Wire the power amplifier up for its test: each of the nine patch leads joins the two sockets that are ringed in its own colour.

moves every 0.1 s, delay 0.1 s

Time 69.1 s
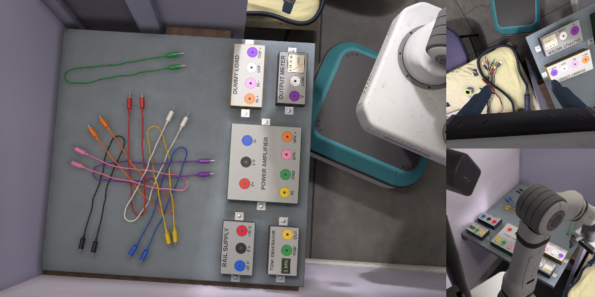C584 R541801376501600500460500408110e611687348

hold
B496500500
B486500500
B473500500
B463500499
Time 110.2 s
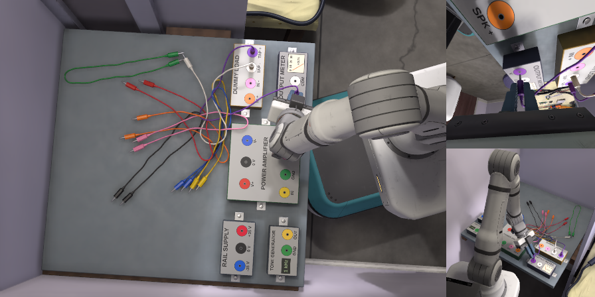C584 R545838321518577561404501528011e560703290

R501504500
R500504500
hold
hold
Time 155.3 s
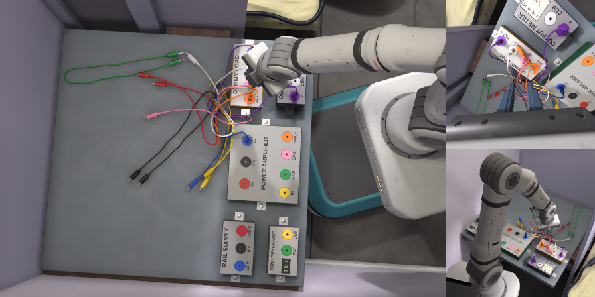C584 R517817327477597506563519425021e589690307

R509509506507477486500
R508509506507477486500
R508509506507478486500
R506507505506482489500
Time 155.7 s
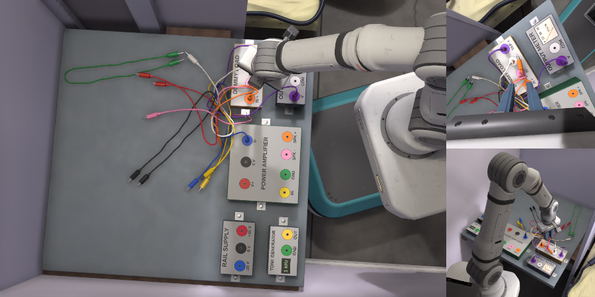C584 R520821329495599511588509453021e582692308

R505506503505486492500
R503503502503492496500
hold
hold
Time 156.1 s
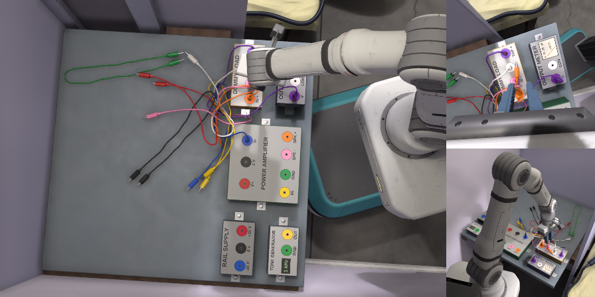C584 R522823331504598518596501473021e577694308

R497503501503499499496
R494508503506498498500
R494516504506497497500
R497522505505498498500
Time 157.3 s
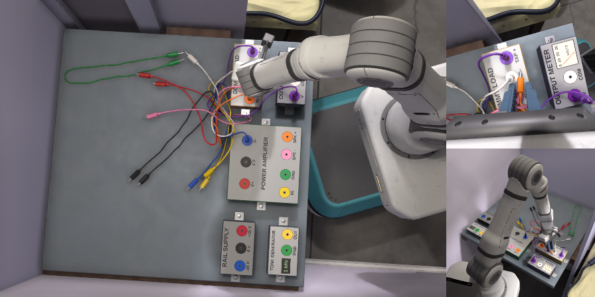C584 R521842335507596527597499477017e559704311

R503501501502501500500
R506500500503502500500
R506500500507505500500
R505499500512508500500
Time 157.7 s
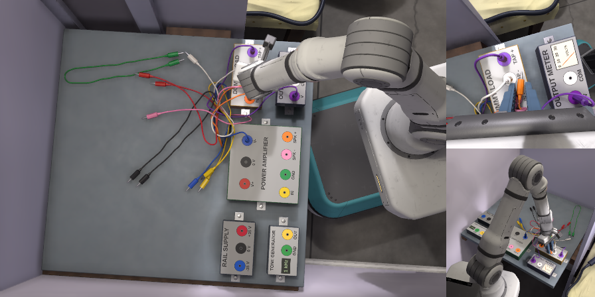C584 R522843335508595529597500476017e558704310

R503500501514510500500
R501500501514510500500
R500500501509506500500
R500500500
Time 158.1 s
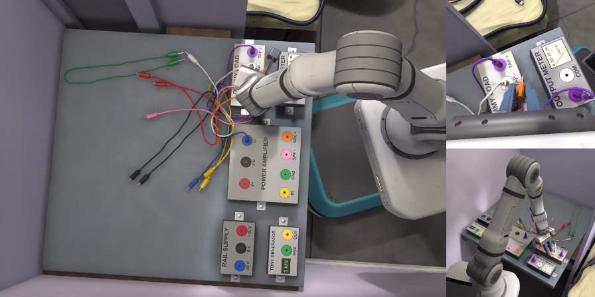C584 R523843336512588545593506464017e555706306

hold
hold
hold
R499501499502509503500
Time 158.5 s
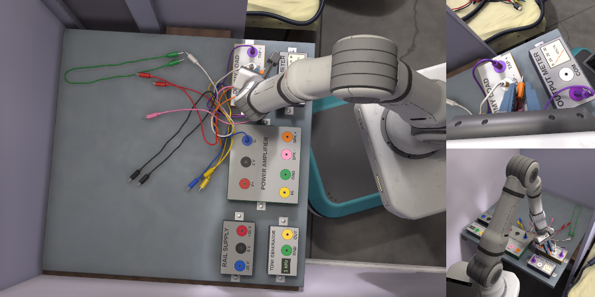C584 R523843336513587547592507462017e554707305

R499502498504517506483
R499502498504513504500
hold
hold
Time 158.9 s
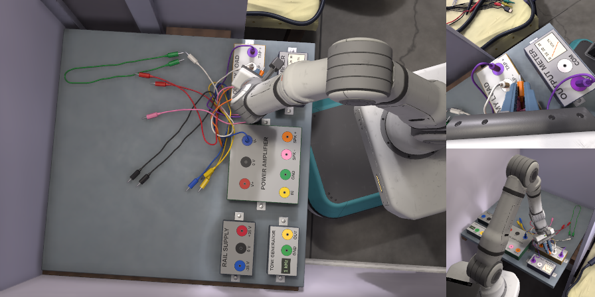C584 R523843335516586549585514449011e552708304

hold
hold
R509496500
R515490500
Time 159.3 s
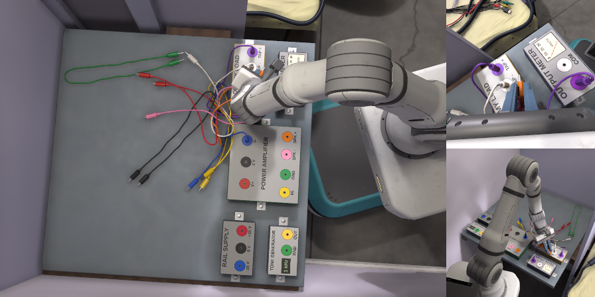C584 R523843335516586549584514448011e552708304

R508484500500500503500
R493480501500500507500
R481472499499497511500
R476464495498493515500
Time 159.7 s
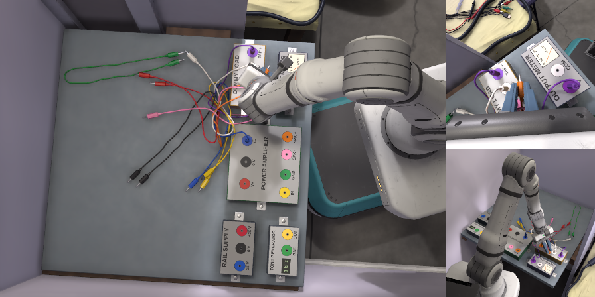C584 R525837335512586549584518448011e559703304

R476462488496488518500
R478465482493484520500
R482470479490481520500
R487475478488480518500
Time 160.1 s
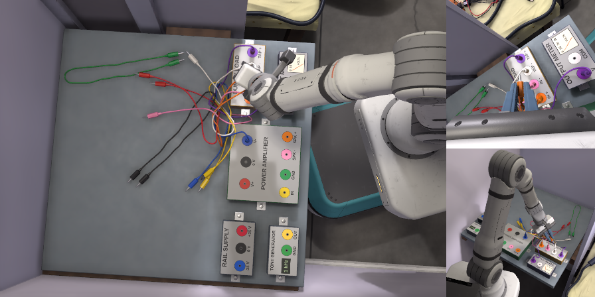C584 R515823331483589543584536460011e577693302

R491480476487479515500
R493484476487480513500
R496490483489486509500
R499497490493492504500
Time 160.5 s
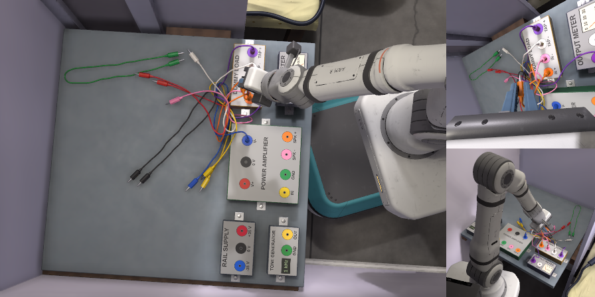C584 R511814321453587517584550478011e593688303

R502501493495494500500
R503500494496495499500e501500502
R501498495496496500500
R501498494496495501500
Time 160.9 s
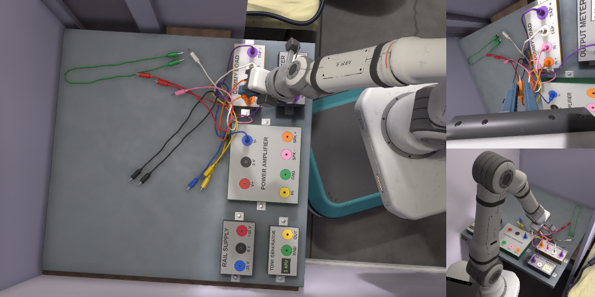C584 R511813317450586504584550482011e594687304

R501497494496495501500
R501499495496495501500
R501498494495495501500
R505499489491491500500
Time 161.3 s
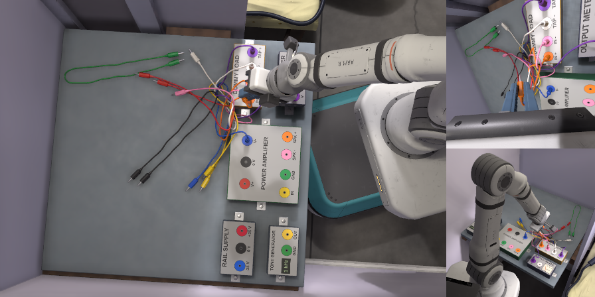C584 R512812315449586496585550485011e596688304

R512501481486485498500
R520505477482481494500
R527508477481481490500
R531512479481482487500
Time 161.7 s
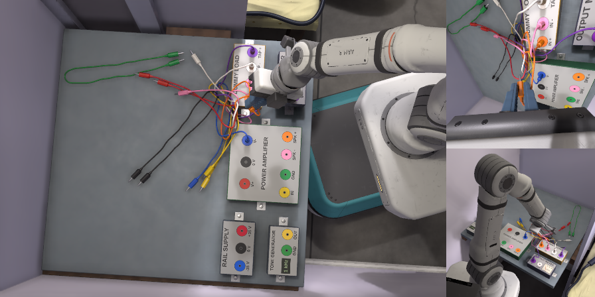C584 R516813308455584470589545493011e594688307

R534516480481483485500
R534522482482486482500
R534528484483488480500
R529531487485491481500
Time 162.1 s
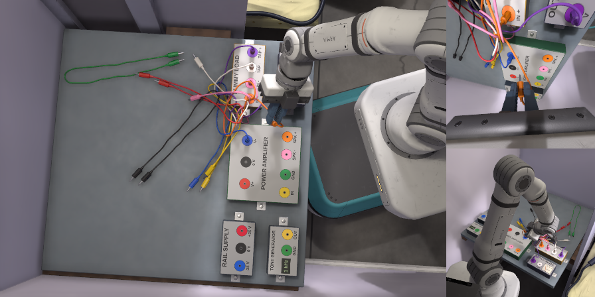C584 R530820299484578440597524505011e582693315

R522532491489495484500
R514528495493498488500
R507523497496500492500
R503514499498500496500
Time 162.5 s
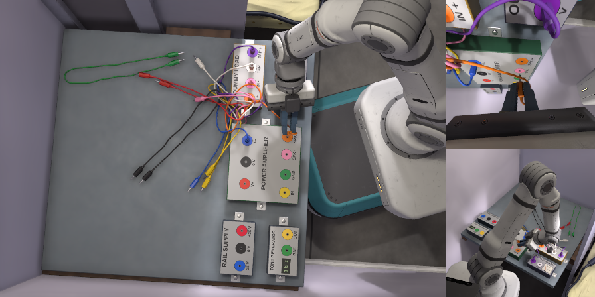C584 R540833296507568427599502512011e563704325

hold
hold
hold
hold
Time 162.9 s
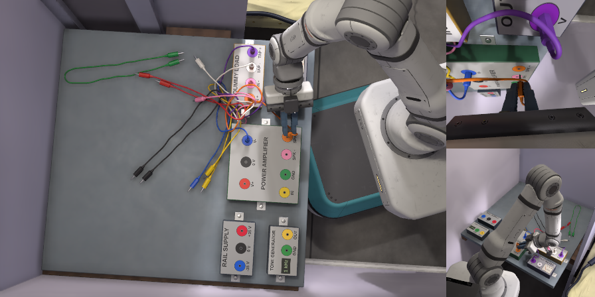C584 R541836295509566426599499512011e559708327

hold
hold
hold
hold
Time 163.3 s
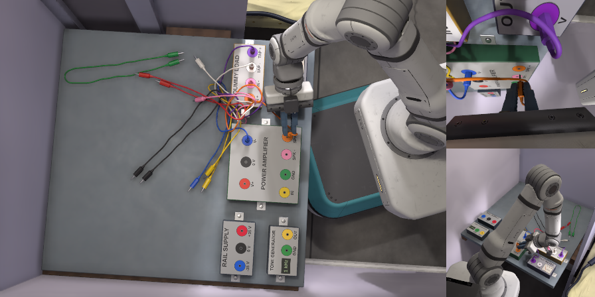C584 R541836295509566426599499512011e559708327

hold
hold
hold
hold
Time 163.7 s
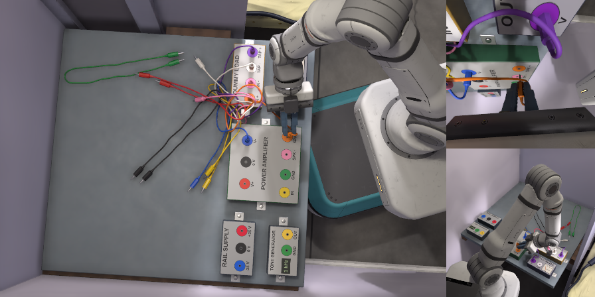C584 R541836295509566426599499512011e559708327

hold
hold
hold
R500505500499500499500
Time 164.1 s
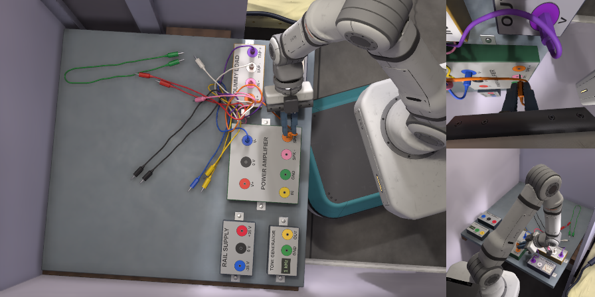C584 R541836295509566426599499512011e559708327

R499509500498500499500
R499509500
R500506500
R501504499
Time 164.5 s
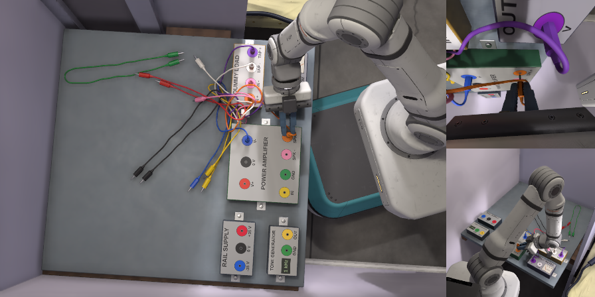C584 R540839296510565425599499512011e556711329

R501503500
R501502500
hold
hold
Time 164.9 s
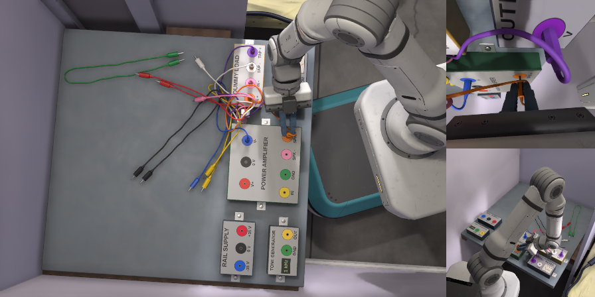C584 R540840296510565425599499512011e555712330

R500504499
R500507499
R500509500
R500510500
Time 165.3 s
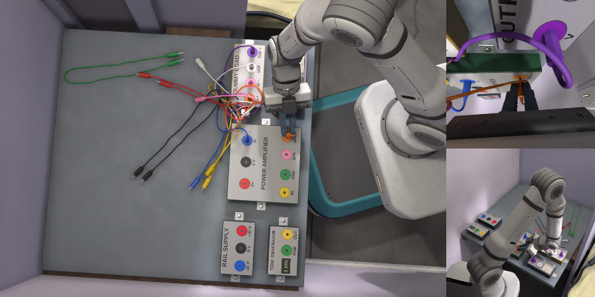C584 R540841295510565424599499512011e554713330

R500511500
R500513500
R500511499
hold
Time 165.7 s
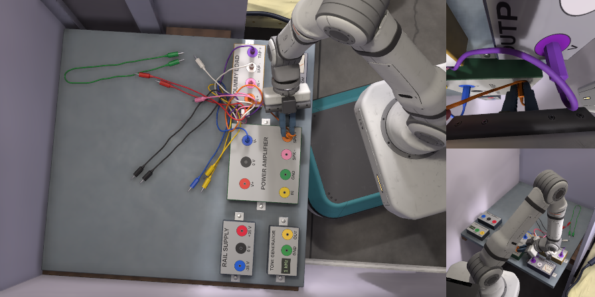C584 R540843296510563423599499512011e551715332

R500504499
R500499499
hold
R500498500
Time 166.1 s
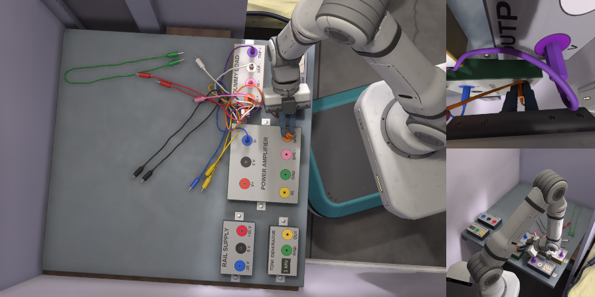C584 R540843295510565424599499512010e552715331

hold
hold
R500499500
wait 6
R500499500500500500500
R500500500500500500511
hold
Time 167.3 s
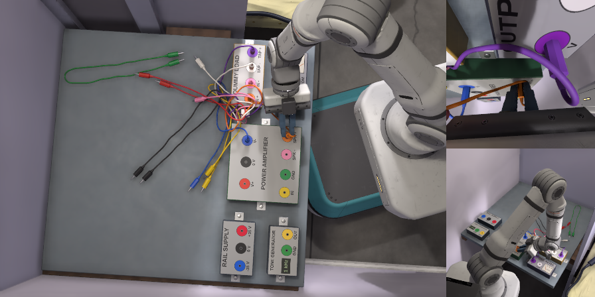C584 R540843295510566425599498512010e552714331

hold
hold
R501499501
R500495505
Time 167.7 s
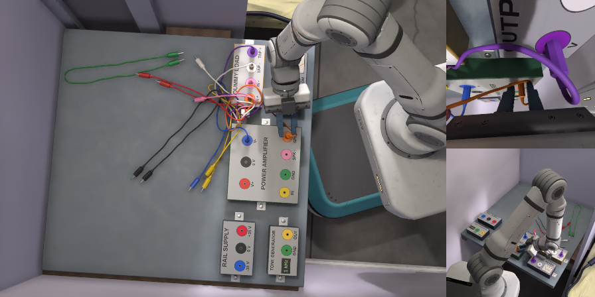C584 R540843296510565425599498512021e552714331

R499490509
R499485515
R496481518500502501500
R489477517503506503500
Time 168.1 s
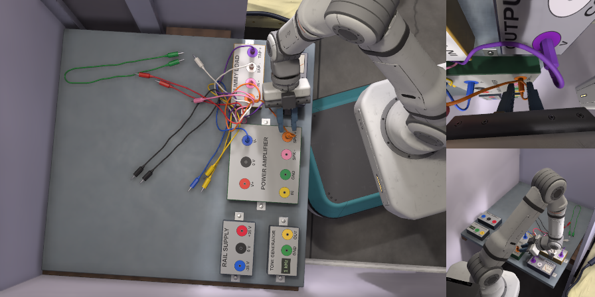C584 R540839299510565425599499512021e556711332

R482476514507511504500
R479478511508519502500
R479482510508526498500
R481486509506529496500
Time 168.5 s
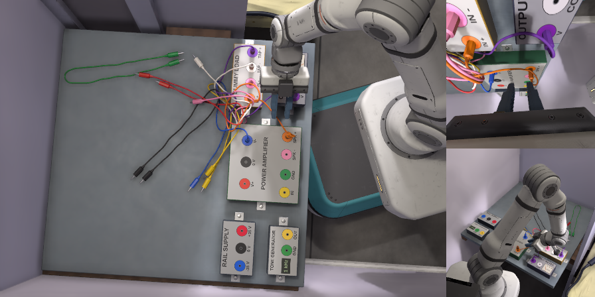C584 R533830306495571430600502495021e567703328

R483488507504529495500
R484490507503529495500
R485491507502529495500
R486492506501530494500
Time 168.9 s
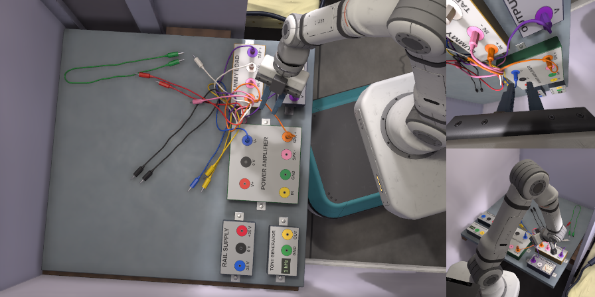C584 R525825309473577443589497454021e577696322

R486492505499530494500
R487493504498529495500
R487494505498529495500
R487494504497529495500
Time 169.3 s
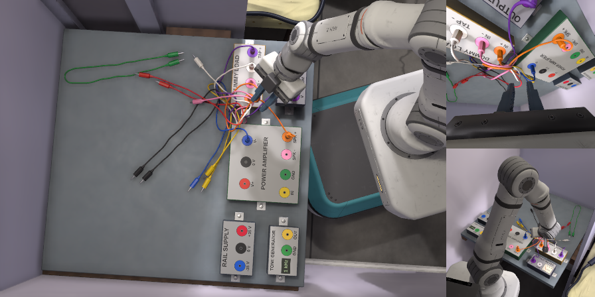C584 R520822311458580458560490420021e583692316

R488495503496529495500
R488496503495529495500
R488495503494529495500
R488495503494529496500
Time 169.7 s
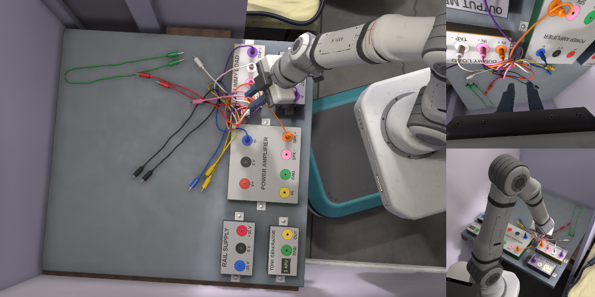C584 R514820313449582474519482404021e587691311

R489496503494529497500
R490497503493529497500
R489497503492528497500
R489497502492528497500
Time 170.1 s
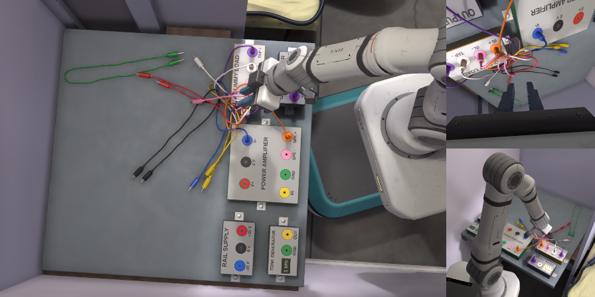C584 R510818314446584489476473407021e588690307

R490498502492528497500
R491498502491529498500
R491498502491529498500
R491498502491527498500
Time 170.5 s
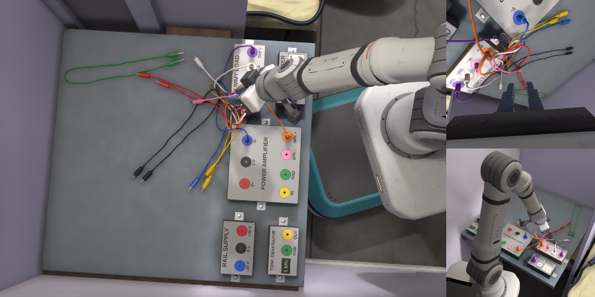C584 R505817315448585502439464429021e587690305

R491498502491527498500
R491499502491528498500
R491499502491528499500
R491499502491528499500
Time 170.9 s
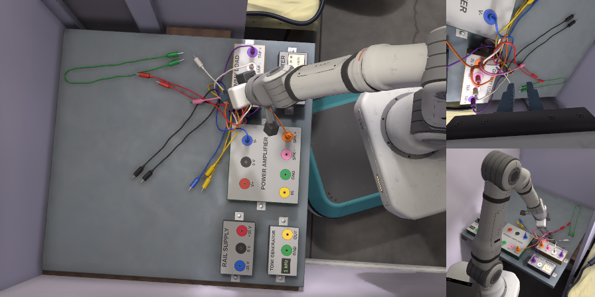C584 R501817316454588511415460466021e584691303

R492500503491528499500
R492501502491528499500
R492501502490528499500
R492501502490528498500
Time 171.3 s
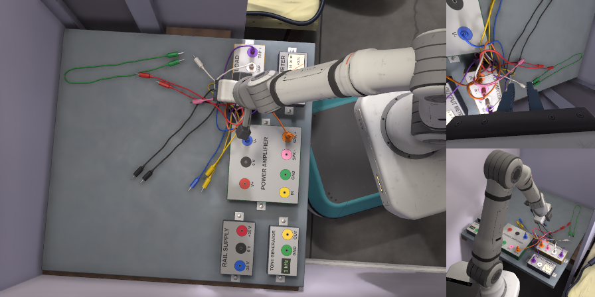C584 R498817317461591517409459509021e580692302

R493501503490528498500
R493501503490528498500
R493502503491528498500
R493503502491528498500
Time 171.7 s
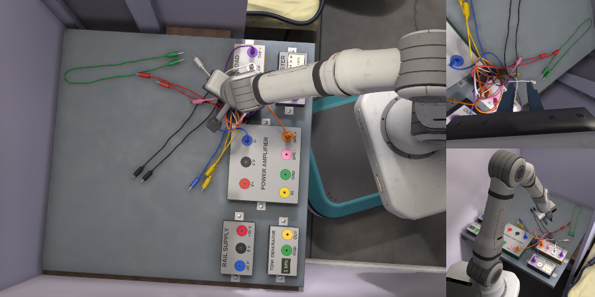C584 R494818318471594517421467551021e575694303

R494504502490528498500
R494504503490528497500
R494505503490528496500
R494507502490527496500
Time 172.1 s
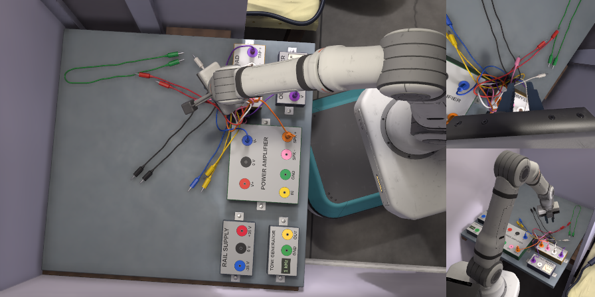C584 R492819319482597514449479583021e569697304

R494509502490527496500
R495510503491524496500
R495512502493520495500
R497515501495513495500
